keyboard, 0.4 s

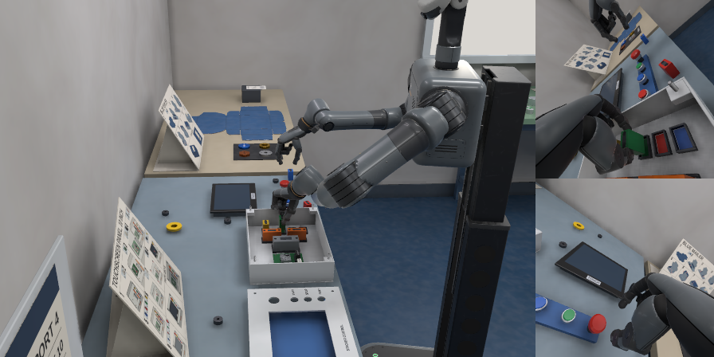R 79 787 1928, -1 100 0, -99 -1 15, 21, tips 17 20 124, 26 72 125, 6 44 75, -13 40 67. L 54 869 1629, -22 98 -1, 44 9 -89, 11, tips 12 -27 123, 25 -65 124, 6 -45 63, -14 -42 56. Base. Camera 928, 0 41 91, 100 -1 0

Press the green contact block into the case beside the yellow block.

R> x1 L> d1 f2 w1 i1 q1 j2 x11
